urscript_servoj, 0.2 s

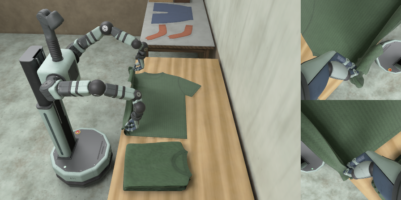R joints 108 11 29 56 66 -57 -53, 496 -243 54, -81 0 -58, 58 0 -81, 0, tips 12 31 105, 18 43 106, 2 43 106, -11 39 102. L joints 128 12 21 72 52 -62 -39, 492 239 147, -76 0 -65, -65 0 76, 0, tips 13 -29 105, 18 -41 105, 4 -41 105, -10 -39 102. Torso joints 677. Base. Camera 717 -1228 1188, -5 74 -67, 100 6 -1
servoj([1.8825, 0.1977, 0.5096, 0.9692, 1.1505, -0.9916, -0.9205]) # right
rq_move(255) # right
set_thumb([0.012, 0.031, 0.105]) # right
set_index([0.018, 0.043, 0.106]) # right
set_middle([0.002, 0.043, 0.106]) # right
set_ring([-0.011, 0.039, 0.102]) # right
servoj([2.2290, 0.2024, 0.3600, 1.2615, 0.9077, -1.0805, -0.6789]) # left
rq_move(255) # left
set_thumb([0.013, -0.029, 0.105]) # left
set_index([0.018, -0.041, 0.105]) # left
set_middle([0.004, -0.041, 0.105]) # left
set_ring([-0.010, -0.039, 0.102]) # left
set_torso([0.677])
set_base([0.000, 0.000, 0.0000])

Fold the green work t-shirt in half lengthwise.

servoj([1.9049, 0.2403, 0.5575, 1.0468, 1.1618, -0.9322, -0.8960]) # right
set_thumb([0.017, 0.069, 0.084]) # right
set_index([0.015, 0.021, 0.094]) # right
set_middle([0.004, 0.033, 0.100]) # right
set_ring([-0.010, 0.038, 0.103]) # right
servoj([2.2532, 0.2275, 0.3813, 1.3196, 0.9153, -1.0474, -0.6632]) # left
set_thumb([0.017, -0.066, 0.085]) # left
set_index([0.015, -0.019, 0.093]) # left
set_middle([0.004, -0.032, 0.100]) # left
set_base([0.008, 0.000, 0.0008])
